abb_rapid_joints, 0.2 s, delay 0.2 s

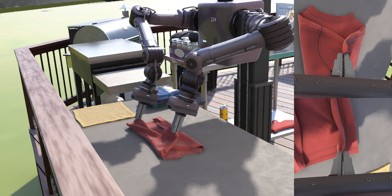R joints 100 10 -123 99 -56 -19 87, 507 -18 846, 41 0 -91, 91 0 41, 2. L joints 96 65 -116 123 -56 -28 50, 463 252 869, 41 0 -91, 91 0 41, 2. Torso joints 719. Base. Camera 991 1312 1375, -35 -89 -30, -92 39 -7
T_ROB_R: MoveAbsJ [100.4,9.8,-123.1,98.8,-56.4,-18.7,87.4], vmax, fine, tool0;
T_ROB_R: g_MoveTo 2.5;
T_ROB_L: MoveAbsJ [96.5,65.4,-116.4,122.5,-55.6,-28.1,49.9], vmax, fine, tool0;
T_ROB_L: g_MoveTo 2.0;
Set_torso [719.0];
Set_base [0.0,0.0,0.0];

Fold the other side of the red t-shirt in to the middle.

T_ROB_R: MoveAbsJ [99.3,9.2,-124.0,100.9,-56.3,-23.4,89.9], vmax, fine, tool0;
T_ROB_R: g_MoveTo 0.5;
T_ROB_L: MoveAbsJ [92.8,67.9,-118.6,125.0,-48.9,-34.5,46.2], vmax, fine, tool0;
T_ROB_L: g_MoveTo 0.0;
